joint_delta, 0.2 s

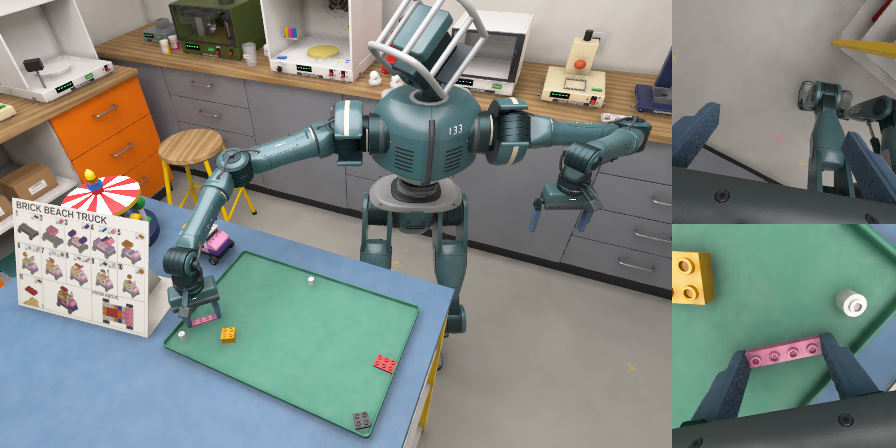R joints 80 68 -93 59 -87 78 -34, 464 -581 17, -1 -1 -100, 41 -91 0, 63. L joints 133 96 -119 144 -82 102 -130, 249 328 148, 0 1 -100, 0 -100 -1, 110. Torso joints 386. Base. Camera 1112 -154 906, -75 -8 -66, -6 100 -5

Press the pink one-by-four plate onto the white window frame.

R500500500500500500500488 B500500500
